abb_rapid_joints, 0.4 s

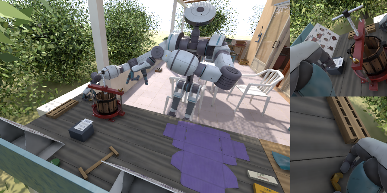R joints 44 52 -21 54 46 -54 14, 703 -763 4, -13 3 -99, 88 -46 -13, 28, tips 24 24 133, 25 92 135, 9 54 93. L joints 90 21 -74 102 58 -68 34, 674 -171 355, 6 -6 -100, -69 72 -8, 85, tips 22 14 152, 21 -129 153, 9 -55 93. Torso joints 543. Base. Camera 1373 371 743, -72 -48 -49, -57 82 4
T_ROB_R: MoveAbsJ [43.7,52.0,-21.1,53.9,46.4,-54.5,13.6], vmax, fine, tool0;
T_ROB_R: g_MoveTo 28.5;
T_ROB_R: Set_thumb [23.9,24.3,133.0];
T_ROB_R: Set_index [24.6,91.9,135.0];
T_ROB_R: Set_middle [8.9,54.5,92.6];
T_ROB_L: MoveAbsJ [90.3,21.3,-73.7,102.4,58.4,-68.3,33.9], vmax, fine, tool0;
T_ROB_L: g_MoveTo 85.5;
T_ROB_L: Set_thumb [21.6,14.1,151.8];
T_ROB_L: Set_index [21.4,-129.1,152.7];
T_ROB_L: Set_middle [8.7,-54.5,92.8];
Set_torso [542.9];
Set_base [0.0,0.0,0.0];

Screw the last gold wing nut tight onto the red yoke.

T_ROB_R: MoveAbsJ [43.8,52.0,-21.2,53.8,46.4,-54.5,13.5], vmax, fine, tool0;
T_ROB_R: g_MoveTo 20.5;
T_ROB_R: Set_thumb [23.9,30.4,133.0];
T_ROB_R: Set_index [24.7,85.7,134.9];
T_ROB_R: Set_middle [8.9,54.5,92.7];
T_ROB_L: g_MoveTo 85.6;
T_ROB_L: Set_thumb [21.2,13.1,152.0];
T_ROB_L: Set_index [21.5,-128.7,152.9];
T_ROB_L: Set_middle [8.7,-54.5,92.7];
Set_base [0.1,-0.1,0.0];
